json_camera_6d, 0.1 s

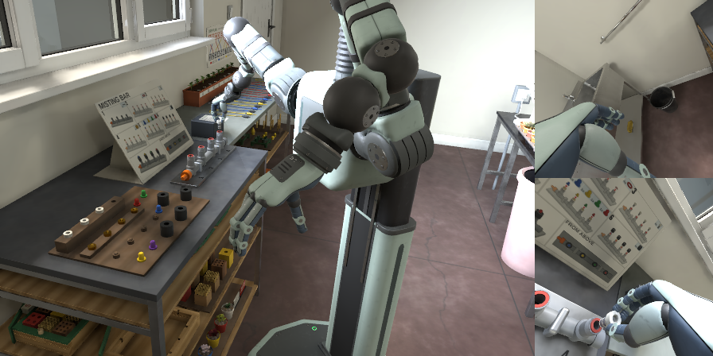R -189 -231 1677, -6 89 45, -81 -31 50, 13, tips 12 25 105, 20 51 106, 5 50 105, -8 36 47. L 4 76 580, -5 90 43, 91 -14 40, 81, tips 13 10 103, 18 -89 104, 3 -89 105, -11 -90 102. Base. Camera 662, 5 -90 -43
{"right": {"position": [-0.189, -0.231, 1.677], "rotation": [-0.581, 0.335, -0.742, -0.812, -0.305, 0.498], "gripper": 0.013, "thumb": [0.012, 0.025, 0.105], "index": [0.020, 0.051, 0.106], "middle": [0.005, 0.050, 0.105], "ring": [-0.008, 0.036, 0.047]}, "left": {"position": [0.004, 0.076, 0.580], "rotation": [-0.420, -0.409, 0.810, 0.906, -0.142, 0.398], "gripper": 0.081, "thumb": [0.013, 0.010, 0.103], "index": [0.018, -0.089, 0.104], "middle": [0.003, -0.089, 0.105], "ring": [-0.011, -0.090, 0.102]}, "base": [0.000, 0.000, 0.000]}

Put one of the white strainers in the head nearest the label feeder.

{"right": {"position": [-0.189, -0.220, 1.682], "rotation": [-0.581, 0.335, -0.742, -0.812, -0.305, 0.498], "gripper": 0.001, "thumb": [0.013, 0.035, 0.103], "index": [0.019, 0.045, 0.104], "middle": [0.005, 0.046, 0.104], "ring": [-0.008, 0.036, 0.047]}, "left": {"position": [0.003, 0.076, 0.580], "rotation": [-0.420, -0.409, 0.810, 0.906, -0.141, 0.398], "gripper": 0.081, "thumb": [0.013, 0.010, 0.103], "index": [0.018, -0.089, 0.104], "middle": [0.003, -0.089, 0.105], "ring": [-0.011, -0.090, 0.102]}, "base": [0.000, 0.000, 0.000]}
